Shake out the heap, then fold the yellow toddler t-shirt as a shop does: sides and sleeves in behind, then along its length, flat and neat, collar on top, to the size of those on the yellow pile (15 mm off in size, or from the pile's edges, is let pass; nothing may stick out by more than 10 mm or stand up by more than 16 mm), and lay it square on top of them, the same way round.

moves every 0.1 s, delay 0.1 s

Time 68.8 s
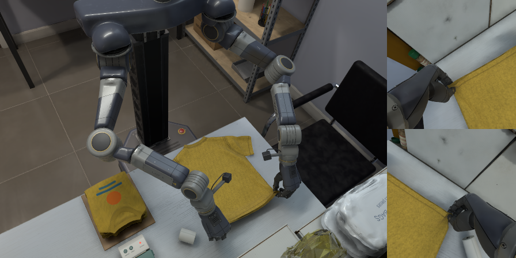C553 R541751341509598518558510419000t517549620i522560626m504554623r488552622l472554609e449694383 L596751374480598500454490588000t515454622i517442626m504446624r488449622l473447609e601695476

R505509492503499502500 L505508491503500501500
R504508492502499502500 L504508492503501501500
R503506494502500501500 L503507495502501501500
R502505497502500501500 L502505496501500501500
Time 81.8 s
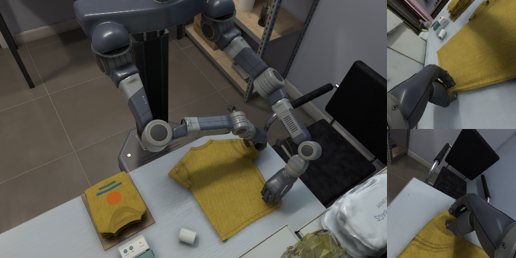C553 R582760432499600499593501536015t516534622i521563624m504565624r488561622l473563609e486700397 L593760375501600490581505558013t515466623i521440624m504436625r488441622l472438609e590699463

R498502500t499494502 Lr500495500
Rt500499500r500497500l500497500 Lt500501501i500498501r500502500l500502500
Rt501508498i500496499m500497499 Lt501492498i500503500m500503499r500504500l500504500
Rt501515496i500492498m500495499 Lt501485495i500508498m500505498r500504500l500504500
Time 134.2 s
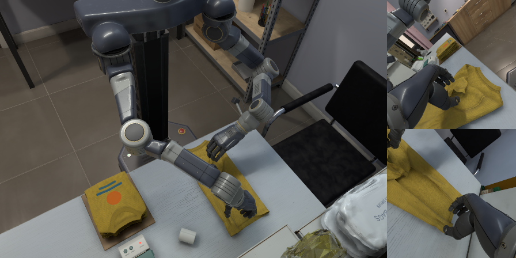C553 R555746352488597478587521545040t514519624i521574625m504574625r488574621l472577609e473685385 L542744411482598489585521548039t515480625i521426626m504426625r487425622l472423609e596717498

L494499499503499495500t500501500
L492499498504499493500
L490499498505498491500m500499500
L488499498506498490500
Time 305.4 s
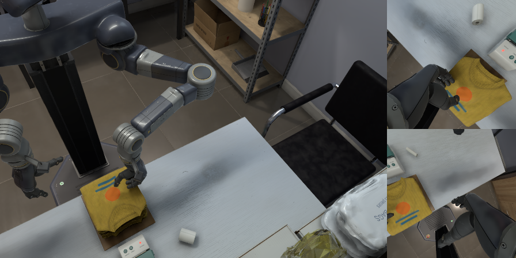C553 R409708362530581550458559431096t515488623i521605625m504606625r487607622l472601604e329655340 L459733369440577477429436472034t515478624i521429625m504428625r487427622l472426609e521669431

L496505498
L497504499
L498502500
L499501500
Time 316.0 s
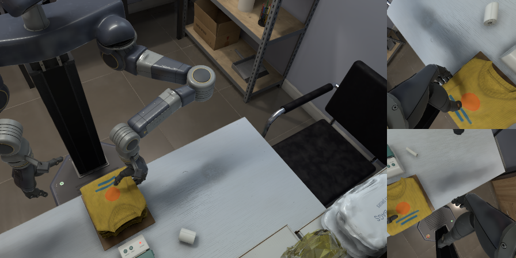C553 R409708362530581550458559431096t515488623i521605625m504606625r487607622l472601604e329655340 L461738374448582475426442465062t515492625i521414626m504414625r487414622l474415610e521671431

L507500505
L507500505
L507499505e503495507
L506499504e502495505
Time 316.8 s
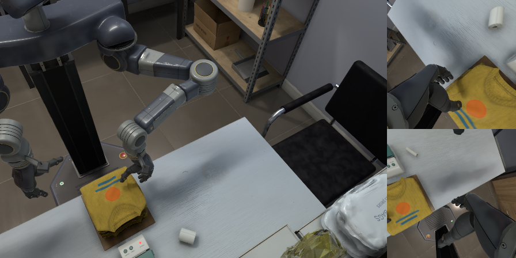C553 R409708362530581550458559431096t515488623i521605625m504606625r487607622l472601604e329656340 L466738377448582475426442465062t515492625i521414626m504414625r487414622l474415610e523670436

hold
L501494502
L503488505
L504484507
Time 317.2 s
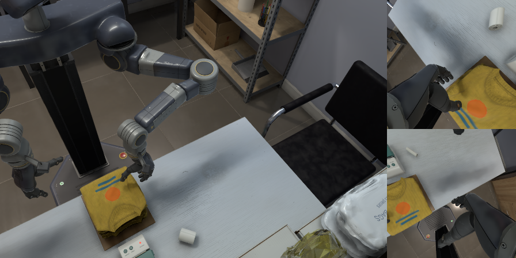C553 R409708362530581550458559431096t515488623i521605625m504606625r487607622l472601604e329656340 L466736377448582475426442465062t515492625i521414626m504414625r487414622l474415610e523669437

L505482508t500501500l499498499
L505481508500501500500
L504481509500502500500t500505500i500496500m500496500r500496500l499494498
L504481511500505500500l499491497
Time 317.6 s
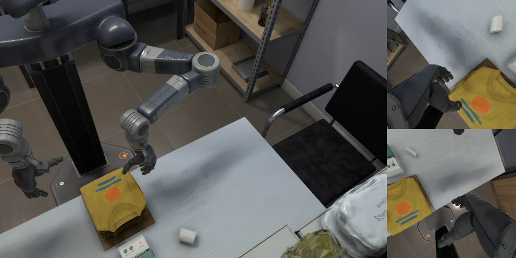C553 R409708362530581550458559431096t515488623i521605625m504606625r487607622l472601604e329656340 L469729380448582476426443466063t515493625i521414626m504414625r487414622l474416611e524666441

L504480512500508500500t500504500i500496500m500496500r500496500e503487514
L503480513500510500500t500505500i500495500m500495500r500495500l499491497
L502481514500510500500i500495500m500495500r500495500l499494498
L501482515500510501500t500507500i500493500m500493500r500493500l499493497
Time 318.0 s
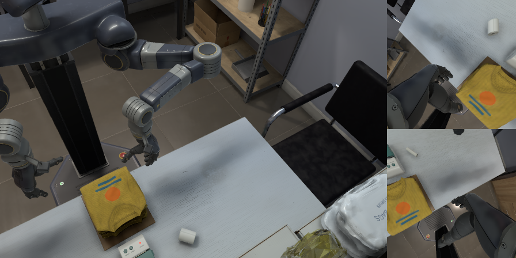C553 R409708362530581550458559431096t515488623i521605625m504606625r487607622l472601604e329655340 L470720386445582482422443475076t515499625i521408626m504408625r487407622l473408608e525661447

L501483515500509501500l499495498
L500485515500509500500t500506500i500494500m500493500r500494500l500493497
L499486514500509500500t500505500i500496500r500495500l500493497
L498488514500508501500t500505499i500495499m500494500r500494500l500494497
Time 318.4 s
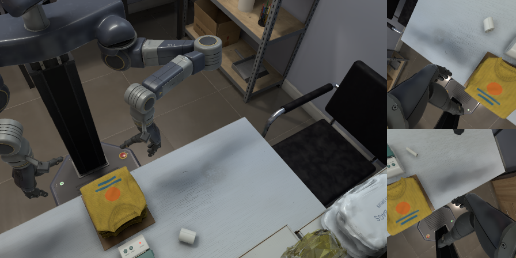C553 R409708362530581550458559431096t515488623i521605625m504606625r487607622l472601604e329655340 L470713393443582490420442487092t515507625i521399626m504400626r487400622l472401605e526658453

L498491513500506501500t500504499i500496499m500495500r500495500l499496498
L497493512500505500500r500496500l500497498
L497494509500505500500
L498497505
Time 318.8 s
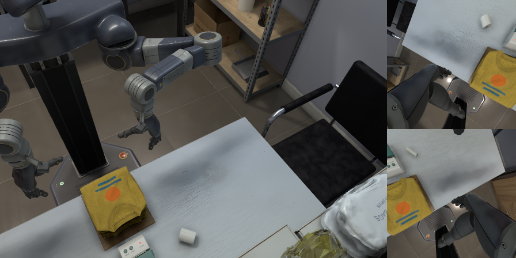C553 R409708362530581550458559431096t515488623i521605625m504606625r487607622l472601604e329655340 L469709398442581496419442494096t515511623i521396625m504394626r487393622l472397603e526658458

Ll499498499
hold
hold
hold
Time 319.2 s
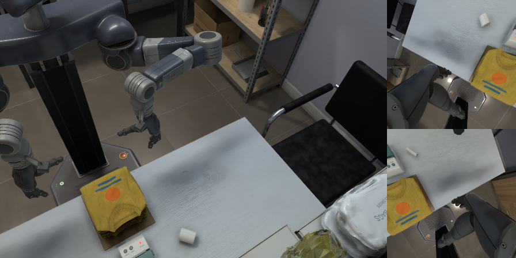C553 R409708362530581550458559431096t515488623i521605625m504606625r487607622l472601604e329655340 L469709399441581497419441495096t515512623i521396625m504394626r487393622l472396602e526658459

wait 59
L501501497500498500500t500497501i500502501m500501500r500502500l500501501
L503504493500496500500t500493502i500504501m500502500r500505500l500503502
L504506490500494500500t501500500i500501500m501500500e500498495
L504507488500492500500t500495501i500503501m500503500r500506500l500504502
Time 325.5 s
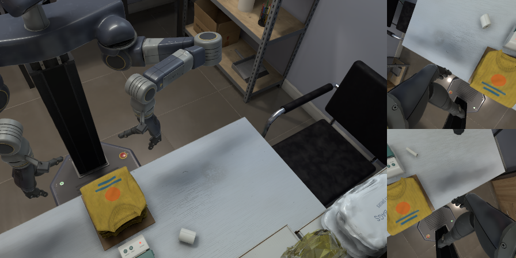C553 R409708362530581550458559431096t515488623i521605625m504606625r487607622l472601604e329655340 L470710397442581495419441493096t515509624i521398626m504395626r487396622l472397603e526658458

L504509486500492499500t500497500i500503500r500502500l500502501
L503512485500491499500t500495500i500505500m500508500r500504500l500502501
L503514484500490499500t500496500m500504500r500504500
L503515483499489499500t500496500i500503500m500507500r500504500l501504502
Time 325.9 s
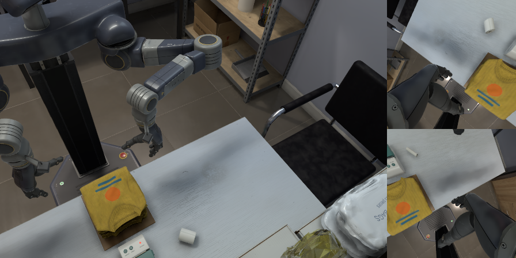C553 R409708362530581550458559431096t515488623i521605625m504606625r487607622l472601604e329655340 L472714390443581488421442483088t515504625i521403626m504399626r487400622l472401605e526658453

L502517483499489500500t500496500i500504500r500504500l501507503
L501518484500489500500t500492500i500508500m500508500r500508500l501508503
L500518484500489499500t500496500i500503500m500505500r500504500l500503501
L499519484500489499500t500496500i500503500m500505500r500504500l500504501
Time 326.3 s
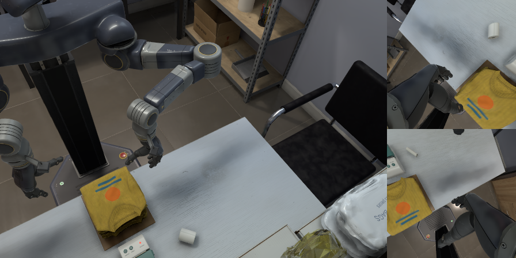C553 R409708362530581550458559431096t515488623i521605625m504606625r487607622l472601604e329655340 L473722382446581479424442470075t515498625i521409626m504407626r487407622l473408608e525662447

L498519485500493500500t500496500i500503500m500505500r500504500e495507482
L497518485500497500500
L496518487t500501500i500499500m500500499
L495517489t500496500i500501500m500501500
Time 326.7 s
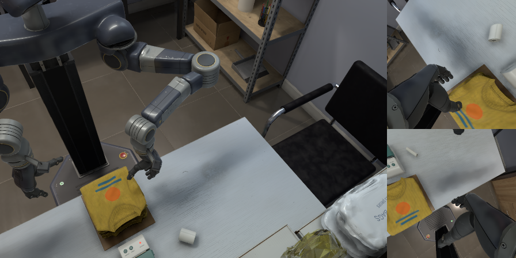C553 R409708362530581550458559431096t515488623i521605625m504606625r487607622l472601604e329655340 L473730374449582473428442461065t515493625i521413626m504414626r487413622l473411609e524666439

L495515490t500499500i500502500
L495512492t500496500i500501500
L495506495t500501500i500501500
L495502497
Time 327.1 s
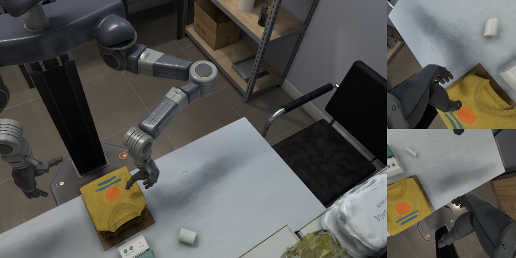C553 R409708362530581550458559431096t515488623i521605625m504606625r487607622l472601604e329655340 L471737369449582473428442461062t515491625i521414626m504414626r487413622l473411609e522670434

L496500498
L496499499
L495499498
L494499498
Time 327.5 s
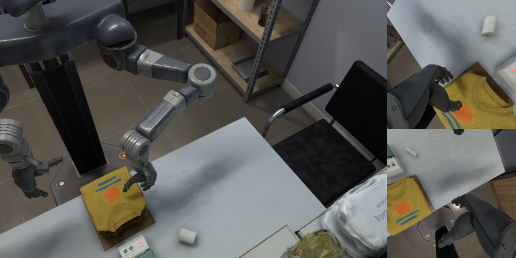C553 R409708362530581550458559431096t515488623i521605625m504606625r487607622l472601604e329655340 L469738368449582473428443461062t515492625i521414626m504414626r487413622l473411609e521671432

L494499498
L494499498
L495500498e498497495
L496500498
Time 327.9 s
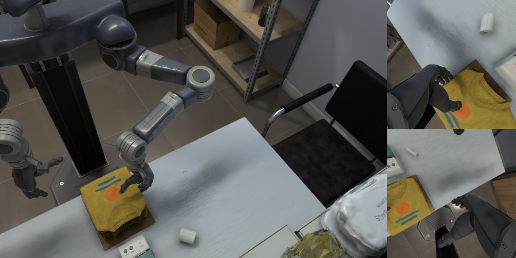C553 R409708362530581550458559431096t515488623i521605625m504606625r487607622l472601604e329655340 L466738367449582473428443461063t515492625i521414626m504414626r487413622l473411609e520671429

L496499499
L497499499
hold
hold
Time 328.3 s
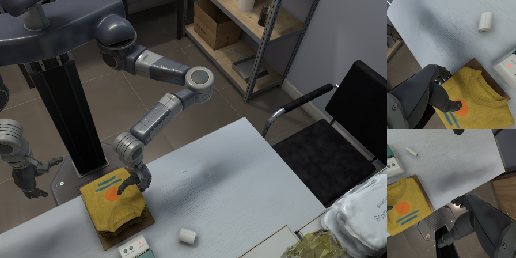C553 R409708362530581550458559431096t515488623i521605625m504606625r487607622l472601604e329655340 L465738366449582473428443461063t515492625i521414626m504414626r487413622l473411609e519670427

L501500502
L503500503
L504499504
L505499504
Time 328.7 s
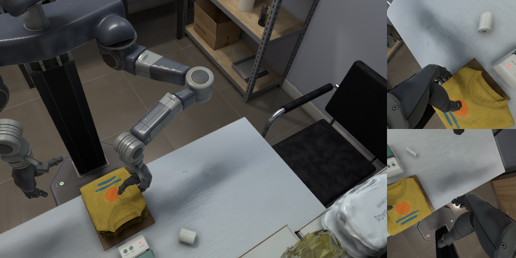C553 R409708362530581550458559431096t515488623i521605625m504606625r487607622l472601604e329655340 L465738366449582473428443461063t515492625i521414626m504414626r487413622l473411609e519670428

L506499505
L507499505
L506499505
L506499505
